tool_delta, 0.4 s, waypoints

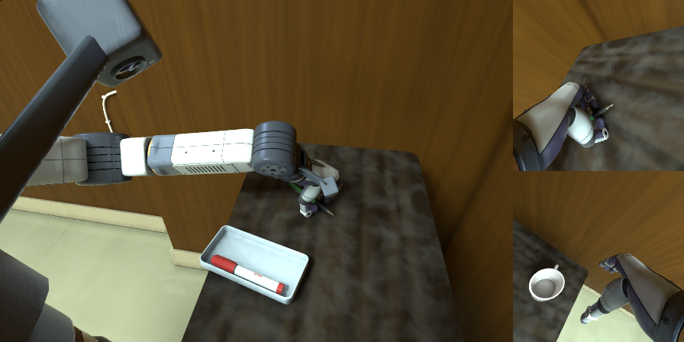R 18 195 0, 0 100 0, 98 0 -22, 96, tips 15 -12 123, 21 106 124, 4 106 125, -13 107 122, -28 104 102. L 105 492 466, 1 100 0, -78 1 -63, 13, tips 17 -28 106, 17 -67 108, 6 -44 74, -10 -40 66, -22 -39 60. Camera 1313, -4 64 77, 100 6 0

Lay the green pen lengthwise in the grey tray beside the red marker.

R500500500 L500500501500500500491t500495500i501509500m500500499l500500500
